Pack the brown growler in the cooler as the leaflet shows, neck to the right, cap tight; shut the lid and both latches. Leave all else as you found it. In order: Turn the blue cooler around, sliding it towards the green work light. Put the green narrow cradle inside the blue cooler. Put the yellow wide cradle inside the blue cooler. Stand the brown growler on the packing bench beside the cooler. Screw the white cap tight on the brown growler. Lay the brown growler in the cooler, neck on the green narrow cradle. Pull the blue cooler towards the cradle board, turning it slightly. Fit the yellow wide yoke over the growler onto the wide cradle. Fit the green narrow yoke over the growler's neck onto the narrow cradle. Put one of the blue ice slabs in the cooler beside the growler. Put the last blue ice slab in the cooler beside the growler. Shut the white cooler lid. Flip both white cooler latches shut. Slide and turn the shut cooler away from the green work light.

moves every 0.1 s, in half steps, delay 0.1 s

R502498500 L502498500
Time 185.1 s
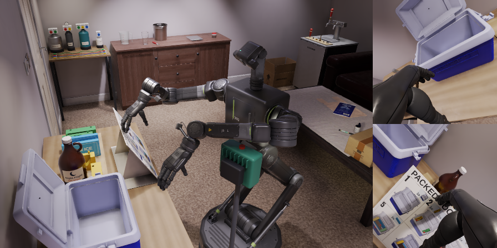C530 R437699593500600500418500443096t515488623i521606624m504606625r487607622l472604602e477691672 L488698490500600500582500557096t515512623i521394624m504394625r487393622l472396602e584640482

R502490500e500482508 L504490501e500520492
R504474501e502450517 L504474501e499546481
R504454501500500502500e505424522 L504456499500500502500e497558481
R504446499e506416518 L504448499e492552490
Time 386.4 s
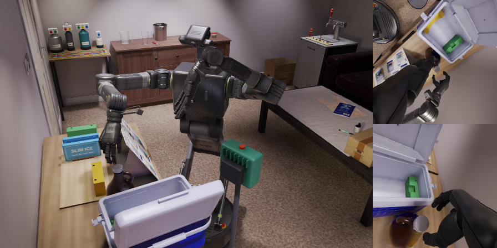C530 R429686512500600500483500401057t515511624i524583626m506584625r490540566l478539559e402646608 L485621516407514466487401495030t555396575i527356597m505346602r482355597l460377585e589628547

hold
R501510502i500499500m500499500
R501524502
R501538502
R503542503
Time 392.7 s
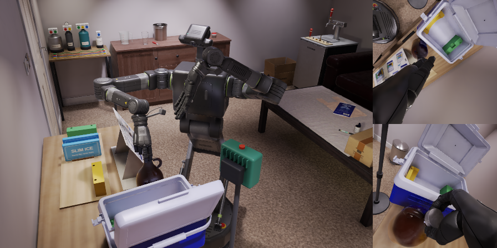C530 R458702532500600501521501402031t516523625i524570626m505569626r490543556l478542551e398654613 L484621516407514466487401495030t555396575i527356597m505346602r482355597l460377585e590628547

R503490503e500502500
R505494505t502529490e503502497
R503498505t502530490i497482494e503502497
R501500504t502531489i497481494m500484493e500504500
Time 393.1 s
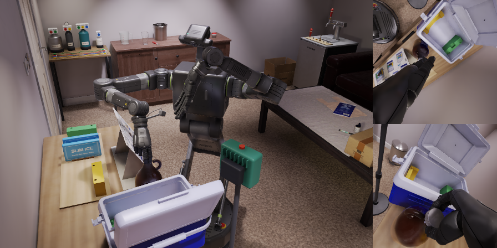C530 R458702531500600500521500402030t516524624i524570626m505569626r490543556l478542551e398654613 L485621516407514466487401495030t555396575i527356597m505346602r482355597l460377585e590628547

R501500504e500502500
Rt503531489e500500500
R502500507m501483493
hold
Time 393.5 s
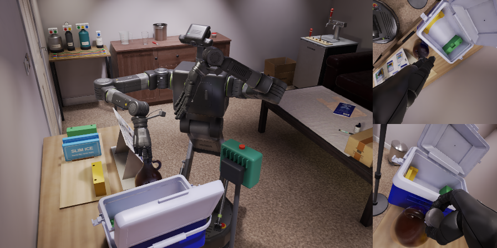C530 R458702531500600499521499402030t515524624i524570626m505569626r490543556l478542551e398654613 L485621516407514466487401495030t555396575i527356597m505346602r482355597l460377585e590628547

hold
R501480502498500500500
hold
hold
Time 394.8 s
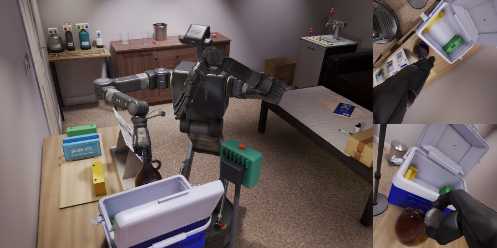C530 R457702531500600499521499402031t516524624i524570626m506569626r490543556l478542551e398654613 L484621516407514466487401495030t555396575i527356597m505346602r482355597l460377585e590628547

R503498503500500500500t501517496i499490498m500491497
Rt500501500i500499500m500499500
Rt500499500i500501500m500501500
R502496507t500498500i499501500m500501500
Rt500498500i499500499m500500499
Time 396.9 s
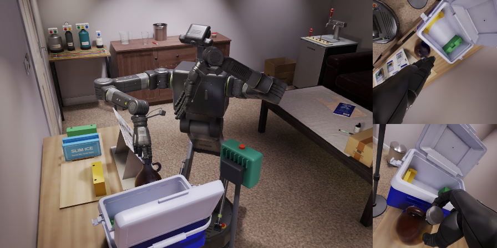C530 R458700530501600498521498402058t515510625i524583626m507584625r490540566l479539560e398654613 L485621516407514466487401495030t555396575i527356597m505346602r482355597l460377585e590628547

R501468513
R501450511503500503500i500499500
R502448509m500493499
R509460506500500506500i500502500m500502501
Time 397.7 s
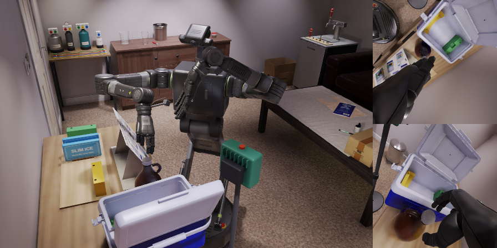C530 R462689531487599496524499403057t516510625i523583625m507582625r490540566l479539560e403645607 L484621516407514466487401495030t555396575i527356597m505346602r482355597l460377585e589628547

R557532502489492543500e556482440
R555532501487492542500e560486441
R553532501487492542500
R549530502488492540500
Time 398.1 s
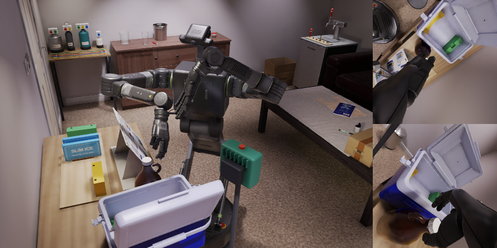C530 R473696530456589485530499405057t516510625i523583625m507583625r490540566l479539560e416642594 L485621516407513466488401495030t555396575i527356597m505346602r482355597l460377585e589627547

R543526502489494534500
R528518503492496523500
hold
R501500502
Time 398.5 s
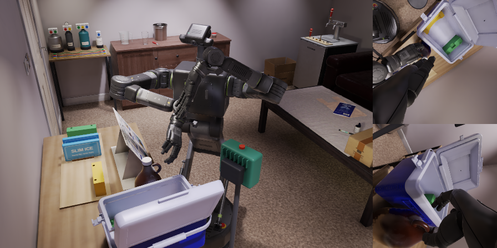C530 R479700530442579479533499406057t516510625i523583625m507583625r490540566l479539560e425642587 L485621516407513466488401495030t555396575i527356597m505346602r482355597l460377585e589628547

hold
hold
hold
hold
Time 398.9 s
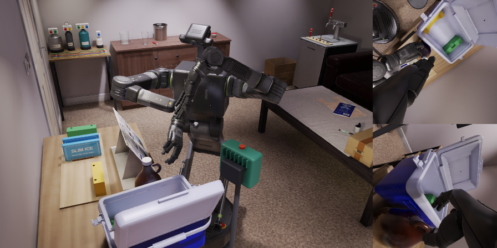C530 R479700530442579479533499406057t516510625i523583625m507583625r490540566l479539560e425642587 L485621516407513466488401495030t555396575i527356597m505346602r482355597l460377585e589628547

hold
R497498503
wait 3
Rt500487500i498491500m497511500r500499504l501500504
Rt501485500i500494501r499501507l500501506
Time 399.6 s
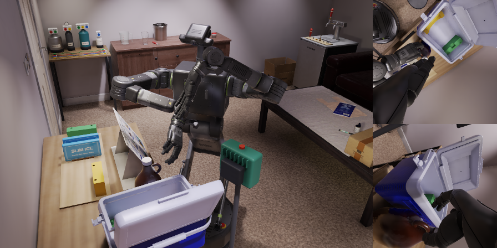C530 R479700530442579479533499406058t516510625i523583625m507583625r490540566l479539560e425643587 L485621516407514466487401495030t555396575i527356597m505346602r482355597l460377585e589628547

R500498502t502482498i500487498r498501507l498501506
Rt501483497i501487498r498502507l498501506
Rt500484495i500487497r499502507l499502506
Rt499487495i499487496r500503507l499502506
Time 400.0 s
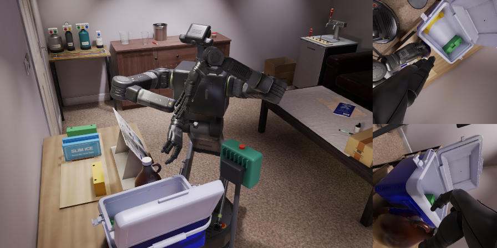C530 R479700530442579479533499406077t517488623i523567624m504593625r488541575l477540568e425643587 L485621516407514466487401495030t555396575i527356597m505346602r482355597l460377585e589628547

Rt499492497i498488496r500504507l499503506
Rt499497499i498488495r500504507l499503506
Ri499488494r500505507l500504506
Rt500499500i499489494r500505507l500504506
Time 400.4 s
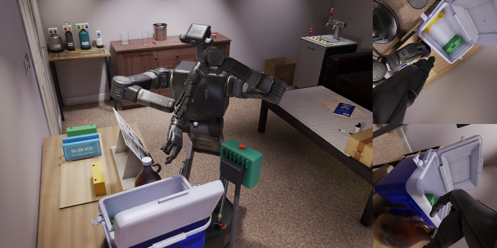C530 R479700530442579479533499406079t516478619i521552619m504593625r488545585l476543576e425643587 L485621516407514466487401495030t555396575i527356597m505346602r482355597l460377585e589628547

Ri499489493r500506507l500505506
Ri499490492r500506507l500505506
Ri499491493r500507506l500504505
Ri499494494r500507506l500503504
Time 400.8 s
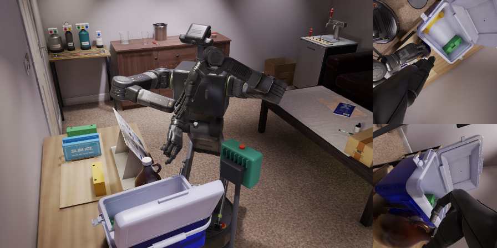C530 R479700530442579479533499406073t516478619i520538609m504593625r489552594l476549584e425643587 L485621516407513466487401495030t555396575i527356597m505346602r482355597l460377585e589628547

Ri500496495r500508506l500502503
Ri500498496r500508505l500501503
Ri500499496r500509505l501501503
Ri500499496r500508505l501501503
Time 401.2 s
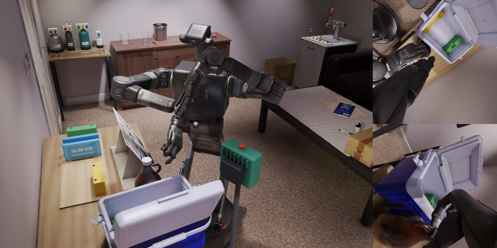C530 R479700530442579479533499406070t516477619i519533602m504593625r488564602l477552589e425643587 L485621516407514466487401495030t555396575i527356597m505346602r482355597l460377585e589628547

R497500497i500499496r500506504l501501503 Le494510499
R491504485494502499500i500499496r500504504l500502503
R486512474490502498500i500499496r500503503l500502503
R482514467486504497500r500503503l500502503
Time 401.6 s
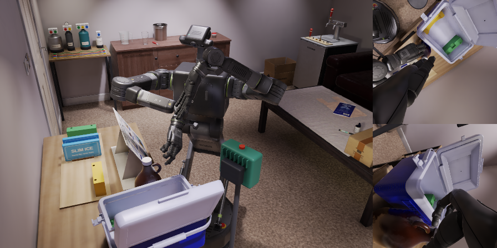C530 R478701528442579478533497405070t516477619i519532598m504593625r488570607l477553592e424645587 L485621516407514466487401495030t555396575i527356597m505346602r482355597l460377585e589629547

R477524469487504495500i500500498r500503503l500502503
R473528477487502495500r500503503l500502503
R471530484488500497500r499503503l500502503
R472534489488500497500r499503503l500502503
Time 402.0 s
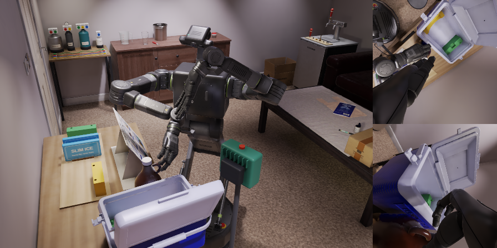C530 R472707521444578471530487406070t516477619i519531595m504593625r488574611l477556597e421650589 L485621516407514466487401495030t555396575i527356597m505346602r482355597l460377585e589629547

R473532491490500498500r500503503l500502503
R477528492492500498500r500503503l500502502e485518509
R484518496494500499500r500503502l500503502e488508507
R492510500r500504502l500503502
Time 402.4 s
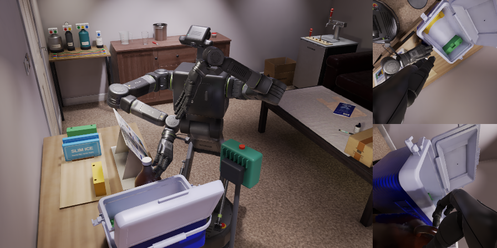C530 R468712519446577467530482406070t516477619i519532595m504593625r488578614l477559599e418654590 L485621516407514466487401495030t555396575i527356597m505346602r482355597l460377585e589629547

Rr500504502l500502502
Ri500499500r500503502l500502502
Rr500503502l500502502
Rr500503502l500503502
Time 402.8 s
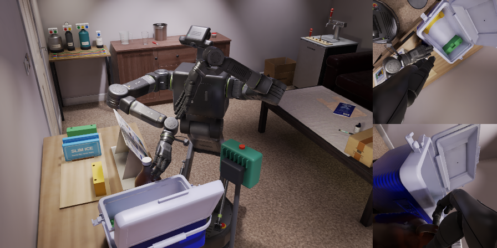C530 R468713519446577467530481407070t516477619i519531595m504593625r488586619l477565604e418655590 L485621516407514466487401495030t555396575i527356597m505346602r482355597l460377585e589629547

Rr500504502l500503502
Rr500504502l500503502
Rr500504502l500503502
Rr500504501l500503502
Ri499500499r500504501l500503502
Rr500504501l500503501
Rr500503501l500504501
Ri500500499l500504501
Ri501500499
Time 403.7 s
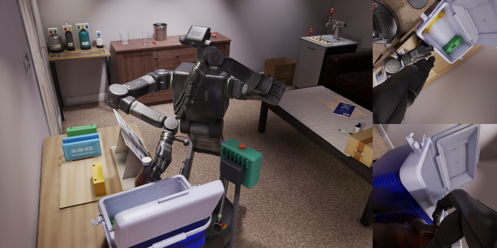C530 R468713519446577467530481407070t516477619i519531595m504593625r488594621l477573608e418655590 L485621516407514466487401495030t555396575i527356597m505346602r482355597l460377585e589629547

Ri502500500l499503501
Rl499503501
R498500501i501499501l499503501
R494506500i500499501l500503501
R489512503i499499501l500503500
R489512512502500500500i499500500l500504500
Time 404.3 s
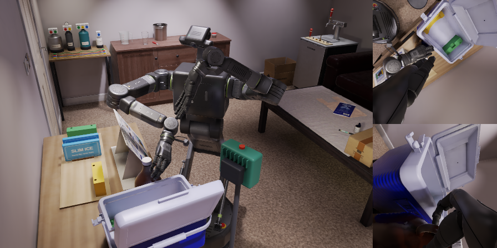C530 R467714519446577467530481407070t516477619i520531596m504593625r488594621l476578609e418656591 L485621516407513466487401495030t555396575i527356597m505346602r482355597l460377585e589629547

R489506518506500501500l499504500
R493502521508500502500
R493502521510500502500l499503500
R495502519511500505500l500503500
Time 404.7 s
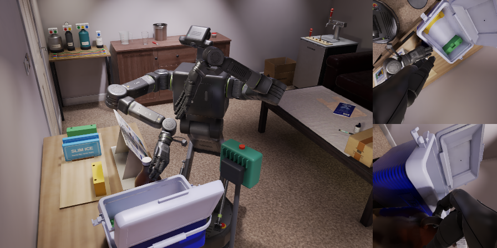C530 R465716522445578471530486406070t516477619i520531596m504593625r488594621l475582609e416655592 L485621516407514466487401495030t555396575i527356597m505346602r482355597l460377585e589629547

R496500517513500505500
R496498516514500503500l500502500
R496498516514500503500l500503500
R497498514512500503500l499503500
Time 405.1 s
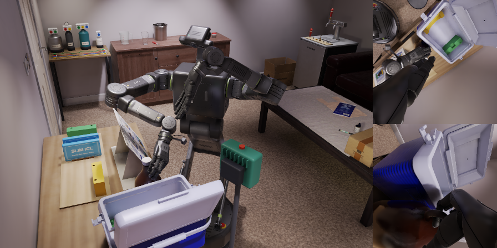C530 R464717526442579478531496405070t516477619i520531596m504593625r488594621l474586609e416653592 L485621516407514466487401495030t555396575i527356597m505346602r482355597l460377585e589629547

R498498510507500504500i500500499l499503500
Rl499504499
Ri499499497l499505498
R501498504i499499497l499506498
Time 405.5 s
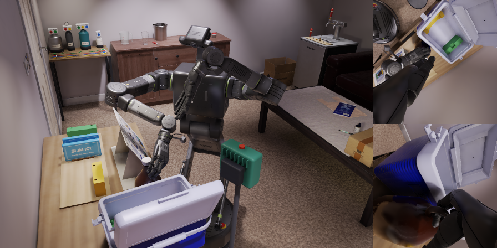C530 R463717527441578481531500405070t516477619i520532596m504593625r488594621l473590609e416653592 L485621516407514466487401495030t555396575i527356597m505346602r482355597l460377585e589629547

Rl500503499
Ri499498498
R501496504i500498500l500501500
R499492504i501497501
R498486501i502497501
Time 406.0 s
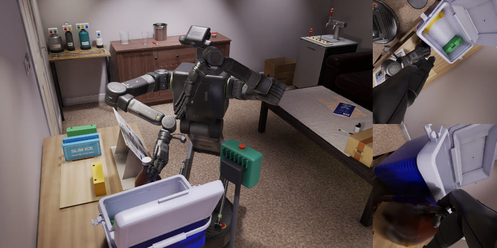C530 R463717527441578481531500405070t516477619i519531595m504593625r488594621l473595607e416653592 L485621516407514466487401495030t555396575i527356597m505346602r482355597l460377585e589629547

R494480500500500498500e497482505
R482476498500504498500i501498498
R471474493501508496500i499499496
R460472488501512494500i498500496
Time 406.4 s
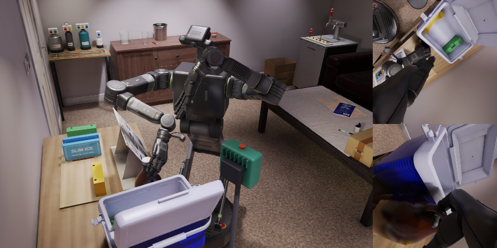C530 R460714526441579484528501404070t516477619i520531597m504593625r488594621l473594607e415650593 L485621516407513466488401495030t555396575i527356597m505346602r482355597l460377585e589628547

R452470484502514492500
R449472481502514492500i498500497
R451476482504514493500i499498495
R452480484506512493500i500497494 L499510506
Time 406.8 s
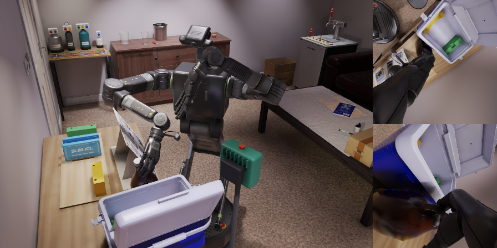C530 R452711523443582491520503402071t516477619i518533597m504593625r488594621l473594607e412649597 L485621516407514466487401495030t555396575i527356597m505346602r482355597l460377585e589628547

R452484484506510491500i501495493 L497526505
R451486484504506491500i501494494 L492556508
R451488484504502493500i501494496 L487580509
R452490484504500493500i502494497 L484596513500502500500
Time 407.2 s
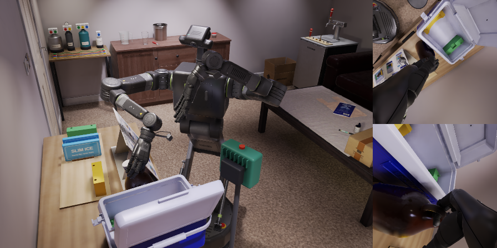C530 R442711520447585498515507401070t516477619i519532594m504593625r488594621l473594607e408649600 L483629517407514466487401495030t555396575i527356597m505346602r482355597l460377585e591634545

R454492484502498490500i501495498e483498518 L484602513
R452496486500496490500e482500522 L486604513e508546492
R454498486500496492500i499498496 L485604511
R454500486500496492500i498500497 L484600513500502500500
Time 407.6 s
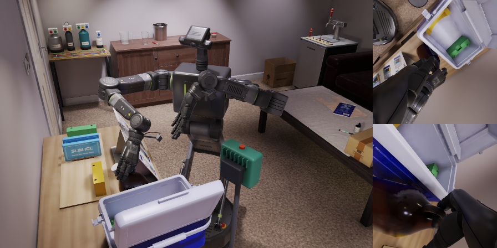C530 R432711516451587499517508402069t516477619i520529596m504593625r488594621l473594607e405650603 L480650518407513466488401495030t555396575i527356597m505346602r482355597l460377585e593643544

R456504487499496489500i498502498 L484606513
R455506489497498489500i499503499 L485602511
R457510489497500489500 L485604511
R457514489496500491500i500499496 L484602513500502500500
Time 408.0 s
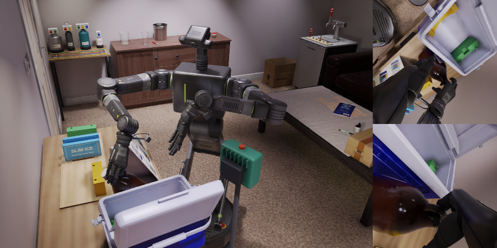C530 R422714513457590497519506402071t516477619i519534597m504593625r488594621l473594607e402653607 L476672520406514467487401495030t555396575i527356597m505346602r482355597l460377585e592654542

R458518487496500491500i501496495 L485604511e486548497
R460520488496500491500i501494494 L481596510
R464520489497502489500i501494497 L478588507
R466522489496502491500i501494498 L474576504
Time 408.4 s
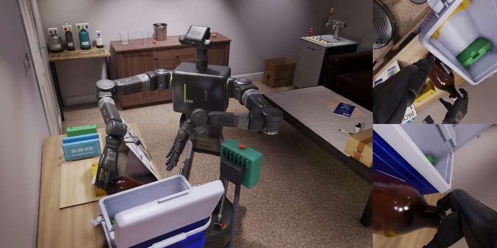C530 R413718510462593495519503402070t516477619i520532594m504593625r488594621l473594607e400657609 L472693522406513468487401495030t555396575i527356597m505346602r482355597l460377585e589664541

R466522489498502491500i501495499 L471566501
R469524490498500491500i500497499 L466556498
R472524489498500491500i498499498 L464560495
R480520489i498502498 L463574491t493497500
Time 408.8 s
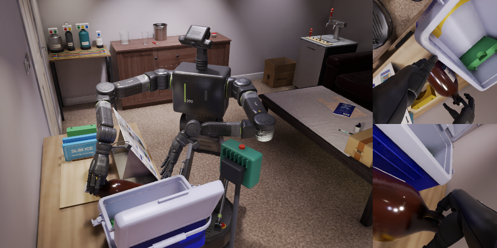C530 R405724508469595494518500402069t516477619i520529597m504593625r488594621l473594607e401661608 L464704523407514467485401498036t569403574i527356597m505346602r482355597l460377585e580669541

R487516486501500496500i499504500 L459586482t489494500e462544505
R499508487500500498500i500504500 L460590480t480488501
Ri500502498 L466588481t468480502
R508500494i500497495 L474578489t459473505
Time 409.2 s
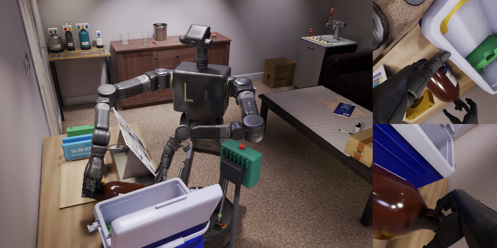C530 R402727507470595494517499401072t516477619i519536599m504593625r488594621l473594607e401663608 L456713520409517463481402503058t595425567i527356597m505346602r482355597l460377585e570673541

Ri500493491 L483570496t445467506
Ri501493492 L483558496t438463506
Ri502494492 L481550495t434460503
Ri502494493 L477542500t430458498
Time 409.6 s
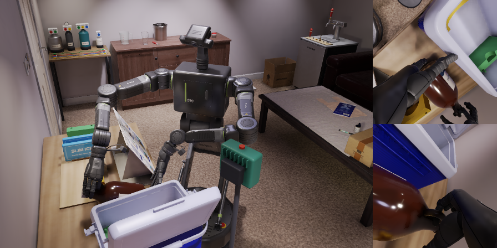C530 R403727507470595494517499402070t516477619i520532595m504593625r488594621l473594607e401663607 L454716518409517461479402506068t594434578i527356597m505346602r482355597l460377585e565675542

Ri500494494 L474534504t440463493
R510490502i498495496 L481488495513508516500t501498496
R515484506i498498498 L487484501t515502499i501500499
R515484506i498500500 L485482502
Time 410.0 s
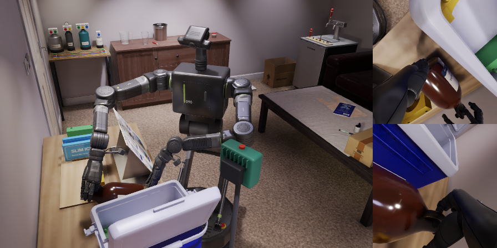C530 R401728505471595495517500402069t516477619i520529594m504593625r488594621l473594607e401663608 L448721517407515468485401496027t540393576i526356596m505346602r482355597l460377585e564678542

Ri498502500 L480484497t507501499i501500500
R507496498i499503500 L477490494t508502499
R507500498i500502498 L477490492t505501499i500501501
R511498497i501499496 L479488495t505501500i500502502r500502502
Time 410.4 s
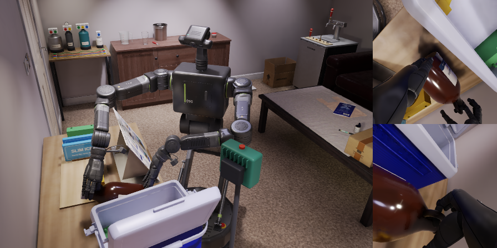C530 R402728505470595494517499401071t516477619i518534598m504593625r488594621l473594607e401663607 L444720517406515468486401495031t552395575i527355594m505345600r482353595l460377585e560677543

R515496500i501496493 L481488495i500503504m499503504
Ri501493491 L484488498i500503504m499504505r500504505
R516494502i501493492 Lt501500500i500505507r500504505
Ri501494493 Li500505506m499507508
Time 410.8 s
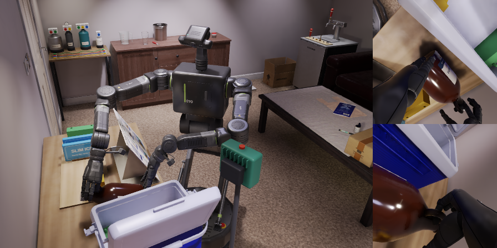C530 R402728505470595495517500401071t516477619i520534596m504593625r488594621l473594607e402663607 L442719516407518469483402494034t556396574i527352591m505342597r482351592l460377585e557676543

Ri501494493 Li499507508m499508509r500506507
Ri499494493 Lt501500500i499508509r500506508
Ri498494494e504492493 L486488499t499500500i500507508r500506508
R515494500i497495494 L480484497m500508509r500507508
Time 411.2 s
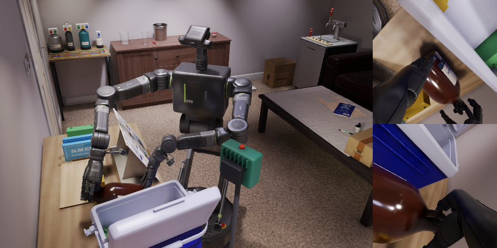C530 R402729505470595495517500401070t516477619i520531595m504593625r488594621l473594607e402663607 L442720516407519469482402493033t558397574i527354593m504344598r482352593l460377585e557676543

R517494498i497496494 L476482496t497499500i500507508r501509510
R517494496i498497493 L472482495t498499500
R519492497i500497494 L470478495t498499500i500507509m500509510r501509510
R521490497i502498495 L468476494t501500500i500508509r501510511
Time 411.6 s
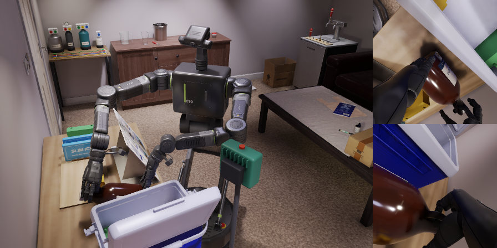C530 R401729504470595495517500401070t516477619i518531596m504593625r488594621l473594607e402663606 L441720515407520469481402493032t555396574i527353593m504344598r482352593l460377585e555675544

R521490497i502498495 L467476492i500509510m499510511r501511512
R525494498i502499496 L467474494i500511512
R527492499 L468470494t501500500i500510512r500512513
R529488501i501495493 L472464497i500513515m499511513r500513514
